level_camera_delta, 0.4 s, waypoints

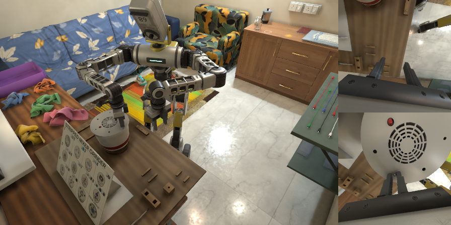R -268 711 722, -1 100 -1, -25 1 97, 13. L -67 683 678, 0 100 0, 75 0 66, 51. Base. Camera 927, -2 67 75, 100 3 0

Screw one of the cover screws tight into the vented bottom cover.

R500500500500433500487 L500500500 B500500500
